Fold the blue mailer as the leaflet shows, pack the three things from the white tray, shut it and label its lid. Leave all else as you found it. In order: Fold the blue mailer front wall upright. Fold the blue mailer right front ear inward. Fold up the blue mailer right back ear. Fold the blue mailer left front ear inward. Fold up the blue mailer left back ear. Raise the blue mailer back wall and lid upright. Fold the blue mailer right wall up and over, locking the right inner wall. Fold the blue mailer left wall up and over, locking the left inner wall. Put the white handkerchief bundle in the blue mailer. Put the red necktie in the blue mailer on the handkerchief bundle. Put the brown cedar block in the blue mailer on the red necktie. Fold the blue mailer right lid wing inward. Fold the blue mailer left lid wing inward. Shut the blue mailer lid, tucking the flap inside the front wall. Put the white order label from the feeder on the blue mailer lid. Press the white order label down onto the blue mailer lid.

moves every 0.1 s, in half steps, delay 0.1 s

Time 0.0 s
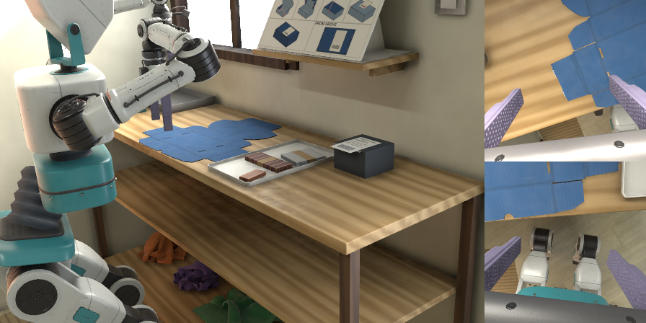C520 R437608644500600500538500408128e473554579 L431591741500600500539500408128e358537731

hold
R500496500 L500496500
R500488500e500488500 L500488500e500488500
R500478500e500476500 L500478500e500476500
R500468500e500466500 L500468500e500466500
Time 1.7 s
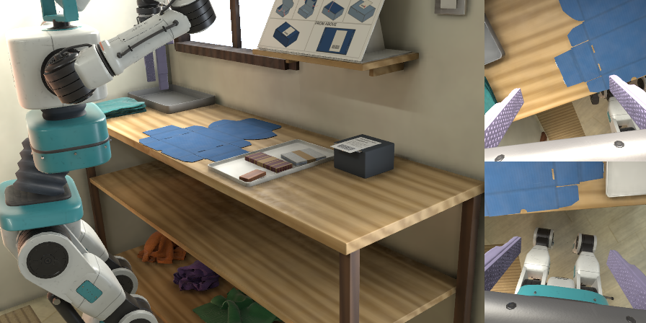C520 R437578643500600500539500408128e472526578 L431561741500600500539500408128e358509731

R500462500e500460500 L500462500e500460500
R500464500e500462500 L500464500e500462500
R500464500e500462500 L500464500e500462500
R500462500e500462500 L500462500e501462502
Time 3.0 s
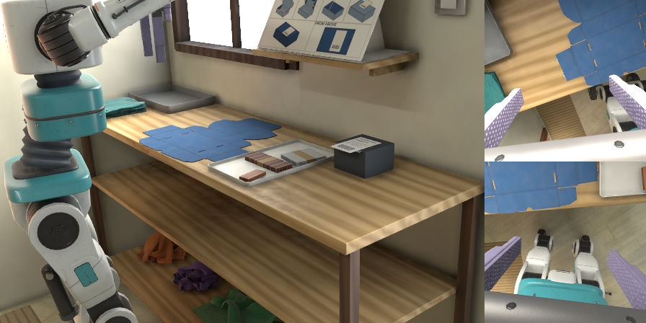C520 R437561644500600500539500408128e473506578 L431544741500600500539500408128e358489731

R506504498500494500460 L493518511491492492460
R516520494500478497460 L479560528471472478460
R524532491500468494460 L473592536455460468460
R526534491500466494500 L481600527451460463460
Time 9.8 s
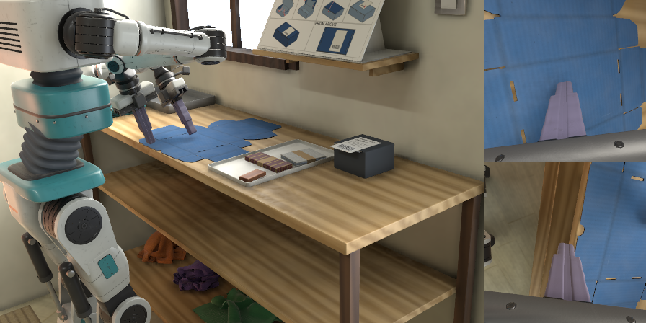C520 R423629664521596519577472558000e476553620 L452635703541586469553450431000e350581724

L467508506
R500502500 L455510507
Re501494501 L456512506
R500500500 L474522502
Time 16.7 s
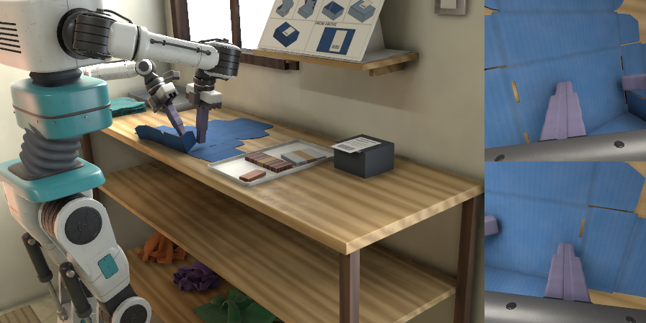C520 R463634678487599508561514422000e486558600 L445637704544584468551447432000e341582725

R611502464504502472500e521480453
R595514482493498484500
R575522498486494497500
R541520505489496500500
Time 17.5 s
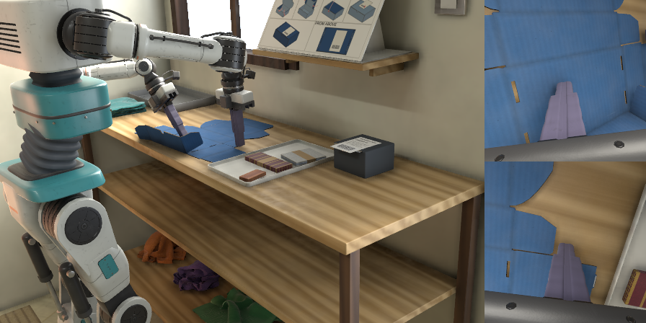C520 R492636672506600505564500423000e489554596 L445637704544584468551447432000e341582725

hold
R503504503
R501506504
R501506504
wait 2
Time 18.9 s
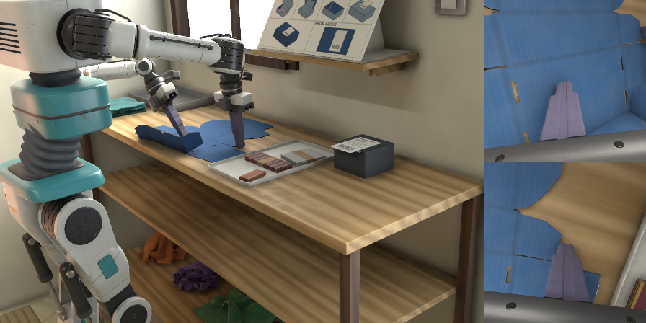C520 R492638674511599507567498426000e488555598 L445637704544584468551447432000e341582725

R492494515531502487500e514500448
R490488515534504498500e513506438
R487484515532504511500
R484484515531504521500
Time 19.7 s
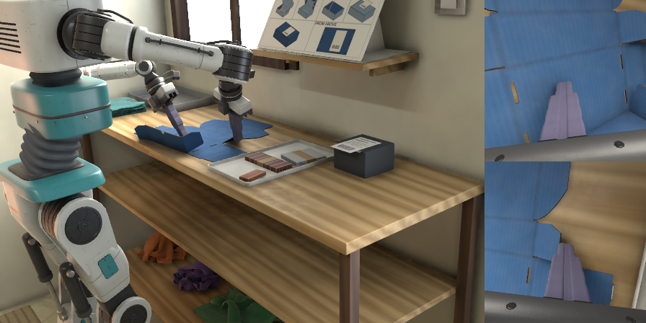C520 R490632677503590543559533426000e493556576 L445637704544584468551447432000e341582725

R459490553469490510500
R465492550467494503500
R465508547475498496500e469484604
R465526547482498492500
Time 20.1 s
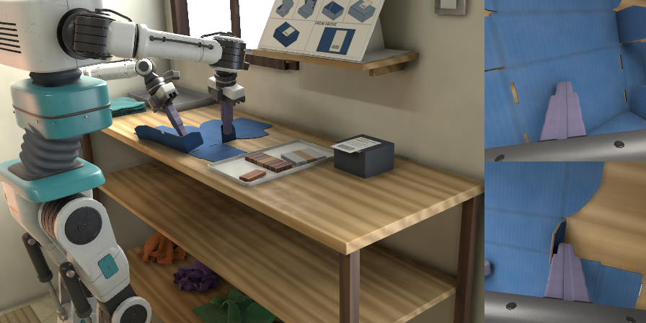C520 R481630688496597523562520424000e489554596 L445637704544584468551447432000e340582725

R472536537489500491500
R481538529493500493500
R491526517
hold
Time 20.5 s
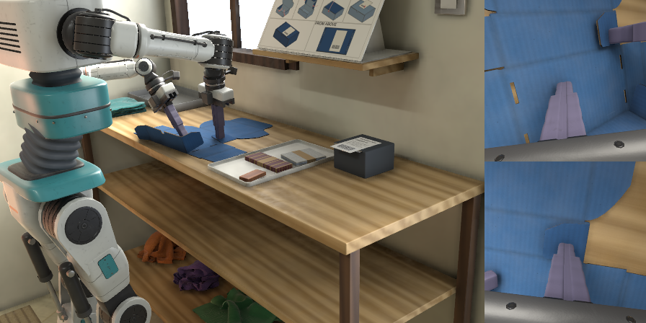C520 R475637695502599514563510423000e481554611 L445637704544584468551447432000e341582724

hold
R501500504
R500464503
R496426501503500503500
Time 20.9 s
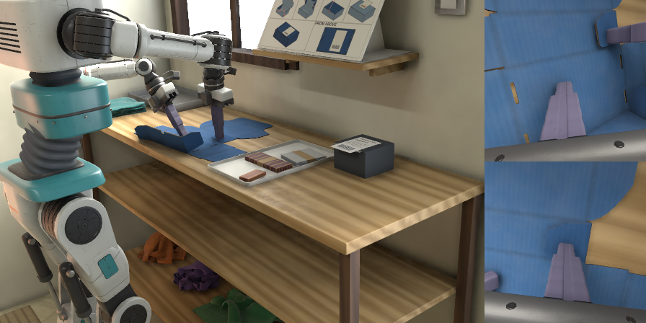C520 R475635695502599515563510423000e481555612 L445637704544584468551447432000e341582724

R480428499511500509500
R460458496521502516500e530494447
R446490496532502522500e532518423
R439514494537500528500e525540413
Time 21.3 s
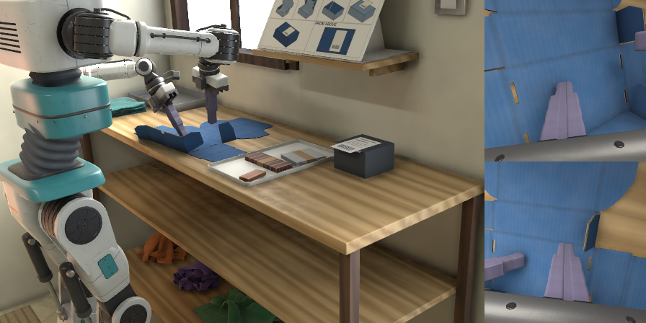C520 R468622694494596527561524425000e486550605 L445637704545584468551447432000e341582724

R445530494533500524500e512550423
R456538497525500518500
R475552499512500510500
R493562501
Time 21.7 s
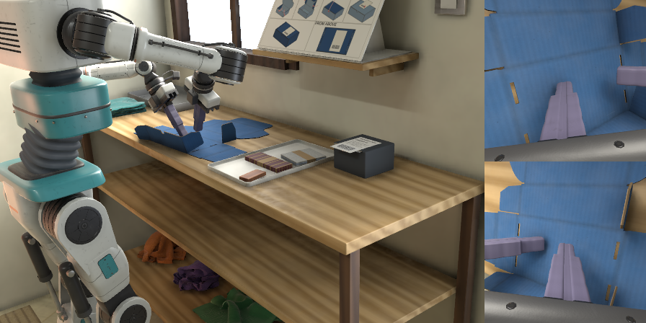C520 R457629692480586547555549433000e489559590 L445637704544584468551447432000e341582724

R499556501
R500544503 L486540502
R503536503 L487500504
R504542502 L487454507e502474520
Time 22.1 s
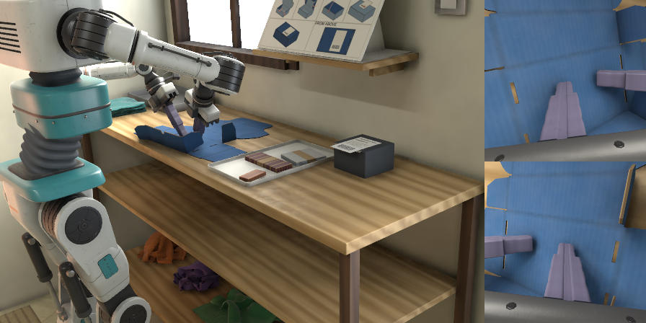C520 R456637692479585548555551434000e487565589 L445637704544584468551448432000e341582724

R504542502 L487414507503500506500
L482400504504500504500
L447434490510500513500
L413472478516500520500
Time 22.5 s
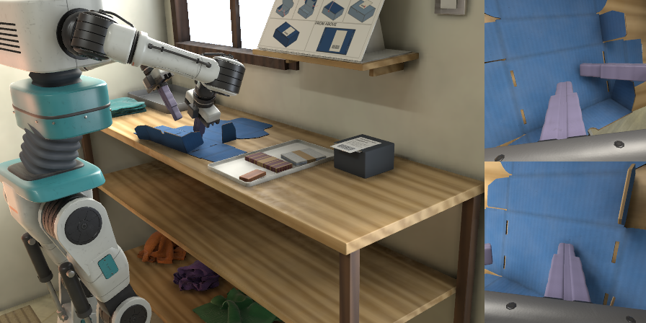C520 R456637692478585548555551434000e487566588 L440619704540587472554453430000e340575729

L396492472519500523500
L393500474519500523500
R503544503 L397518484518500522500
L408540496515500519500
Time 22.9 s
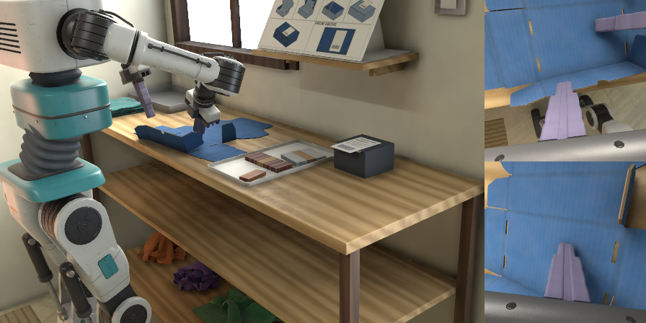C520 R456637692478585548555551434000e487566588 L417617698526596486560473425000e332569732

L434564515511500514500
L464578532507500510500
L492572544
L511556550
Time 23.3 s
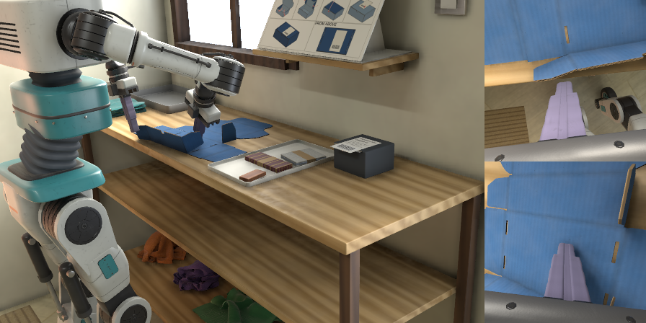C520 R456637692478585548555551434000e487566588 L405630701517598493562484424000e323569730

L528532556
L541512555
L551504545498500504500
L557508534497500506500
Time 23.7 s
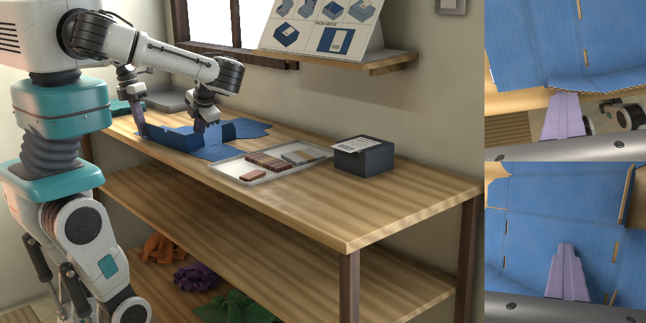C520 R456637692478585548555551434000e487566589 L411635711516598492562484423000e325570730

L563506515496500507500e572510501
L564502489493502510500
L556502469491502511500
L542504455491502511500
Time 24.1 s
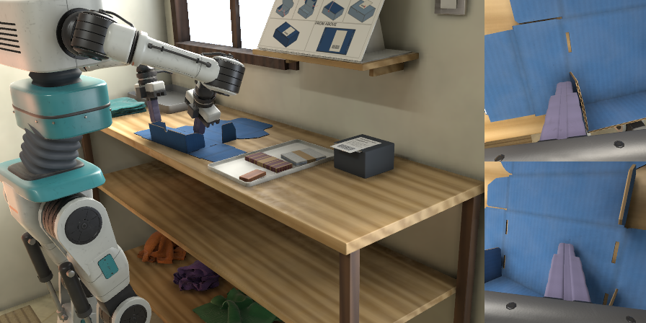C520 R456637692478585548555551434000e487566589 L423636712509599488562485423000e341573730

L523504448491502508500
L507504449494502505500
L501504469497500503500
hold
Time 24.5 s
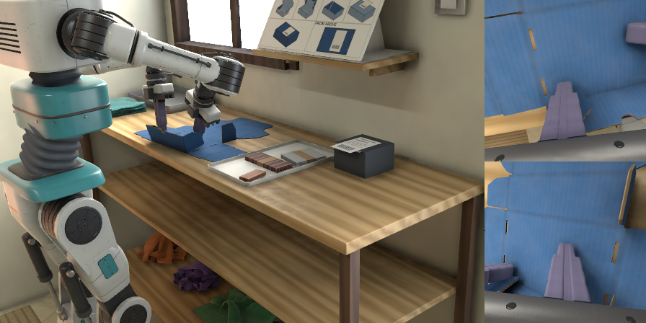C520 R456637692478585548555551434000e487566589 L427636701503599483562485423000e352576727

hold
L507502510
L533496541
L554492575500500500500
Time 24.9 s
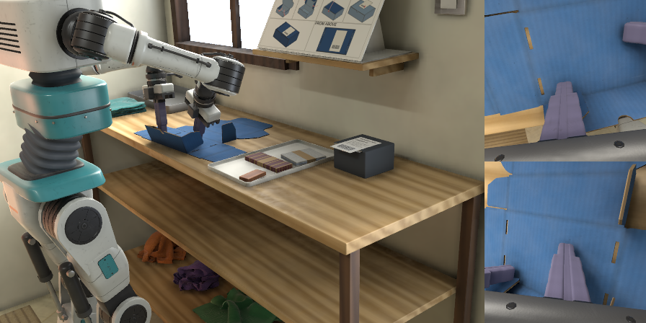C520 R456637692478585548555551434000e487566589 L428635702503598483562485423000e352576727

L537492600510500496500
L507494615521498491500
L491498624529496487500
L491502621527498488500
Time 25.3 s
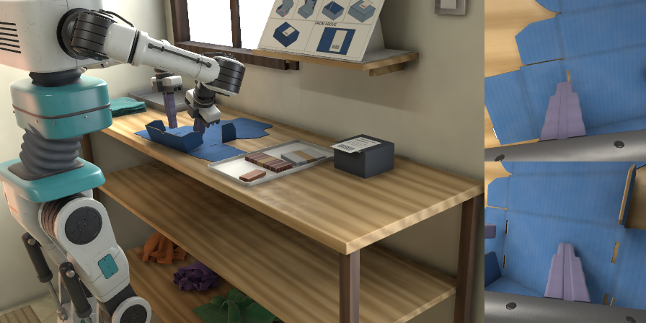C520 R456637692478585548555551434000e487566589 L434633724508599494563490423000e355572729

L504516601517504500500
L518526574507506513500
L516520540503504511500
L508510514
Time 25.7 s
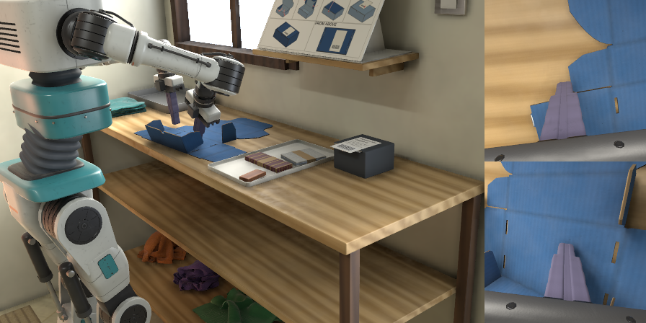C520 R456637692478585548555551434000e487566589 L434636743506600504561499421000e355569730

hold
hold
L503506503
hold
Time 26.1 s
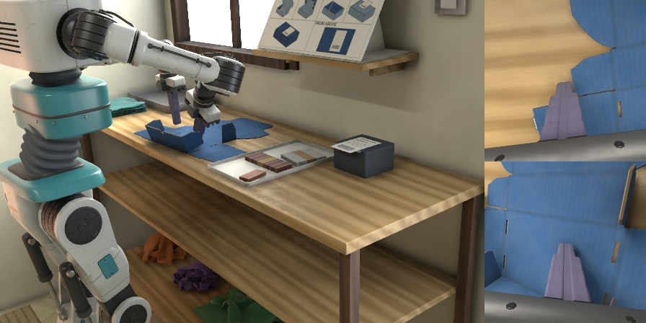C520 R456637692478585548555551434000e487566589 L435636743506600505561500420000e357569730

L503508506
L505510506
L504510504
hold
hold
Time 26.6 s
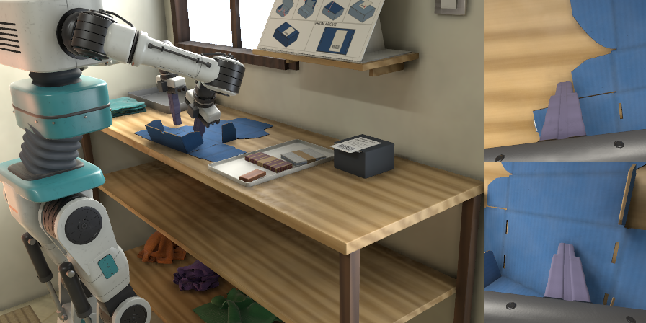C520 R456637692478585548555551434000e487566589 L435637744506600505561500420000e357569730

L503506503499500501500
L501514504494502505500
L503522503491504511500
L507518496493502510500
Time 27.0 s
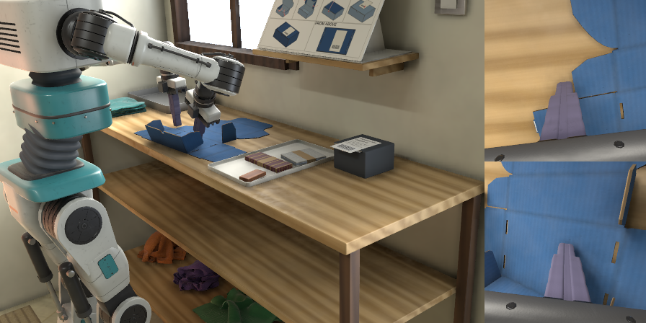C520 R456637692478585548555551434000e487566589 L435638744503600502560500420000e358569730

L513510490499500501500e513496499
L510506493507500490500
L510504493513500479500
L510500493518500472500
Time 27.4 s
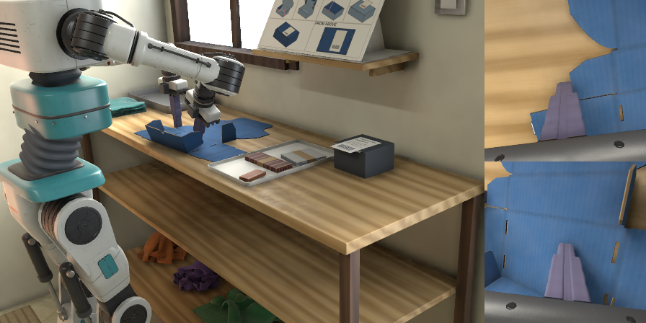C520 R456637692478585548555551434000e487566589 L435639743505600505560502420000e360568729

L512496492516502468500
L512494489507500466500
L510490488494496467500
L512488486481494471500
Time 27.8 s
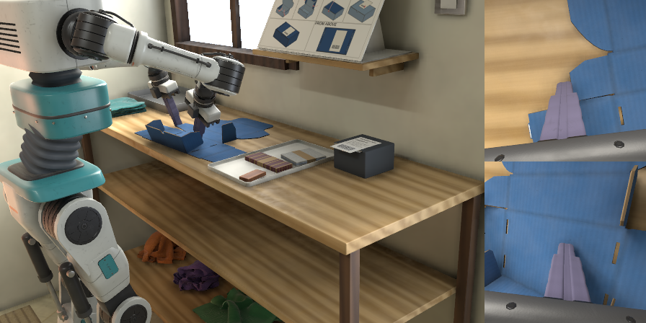C520 R456637692478585548555551434000e487566589 L436637743527595517561497421000e345571731

L512486483471496475500
L515488481467498479500
L518492478465502486500
L526490467474506505500
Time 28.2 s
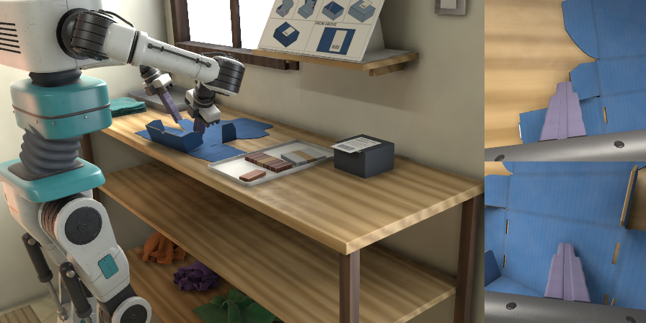C520 R456637692478585548555551434000e487566589 L437633741543590501562471427000e335571731

L537490454487508524500
L541490456495508532500
L539496457502506531500
L538510459509504524500
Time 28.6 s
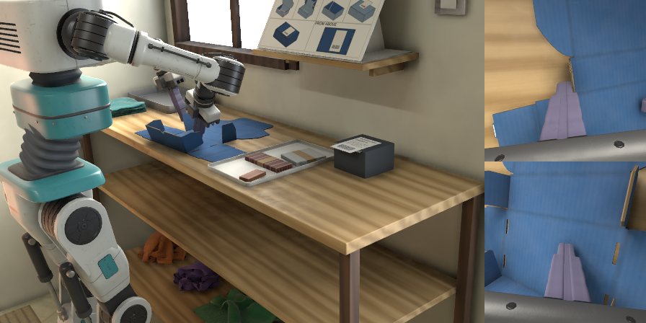C520 R456637692478585548555551434000e487566589 L444630732527596490562475426000e349570731

L538528459514502517500
L532538467511500512500e552502479
L525540477505500506500
L516526491
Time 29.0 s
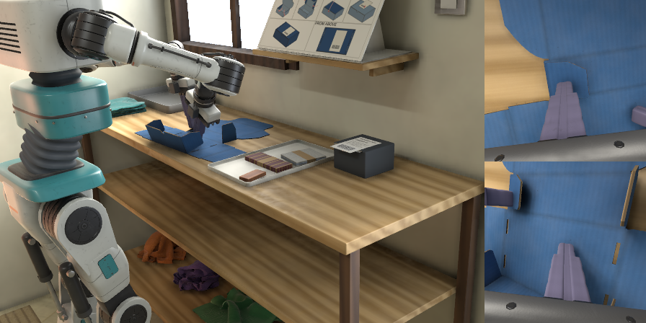C520 R456637692478585548555551434000e487566589 L451635723515599498564489424000e366570727

L506514497500500500500
hold
L503500503499502499500
L500458506502512496500
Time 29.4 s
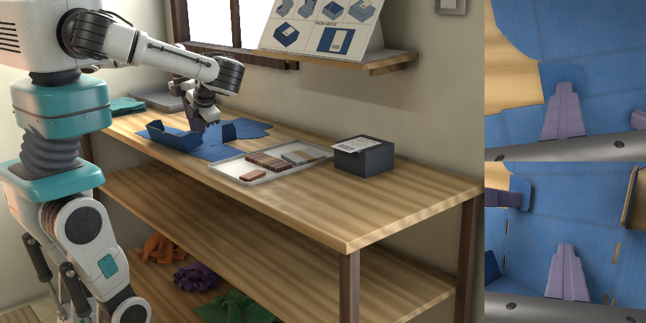C520 R456637692478585548555551434000e487566589 L452637722515599499563490423000e368570725

L495418510507526493540
L491422514510540493540
R503538503 L491448517510552496540
R501510507 L492474515510560499540
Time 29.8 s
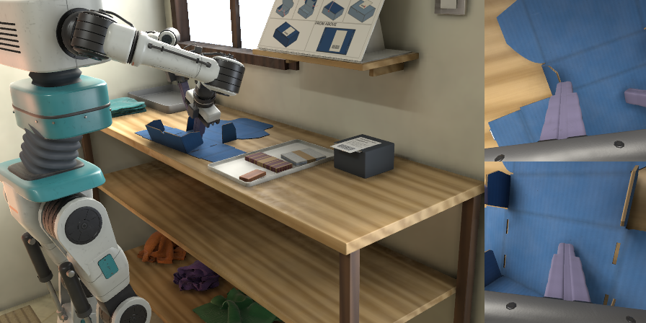C520 R456637692478585548555551434000e487566589 L451622724520598501543492410000e364565729

R494482517499502499500e502486514 L494490514510564502540
R470472544504500502500e493490537 L494496514513566502540
R447478566508500503500e480504557 L493494513513568502540
R437492576510500505500e470514564 L491498511513568502500
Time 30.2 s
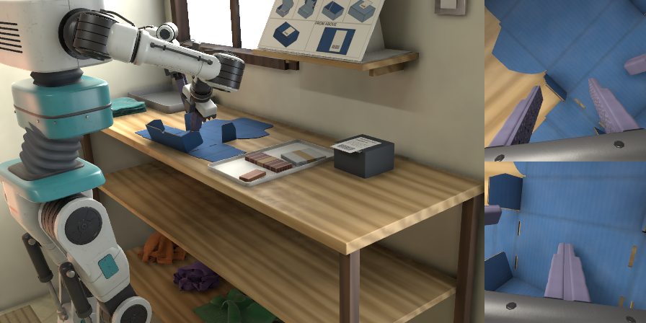C520 R452633699477585548554552434000e487564593 L449619727519598500496501400080e362561732

R440500573508498506500 L493500513511568500500
R462510550507498504500 L494502511513568499500
R484522521 L495508510514566500500
R500532500 L498530507510558502500
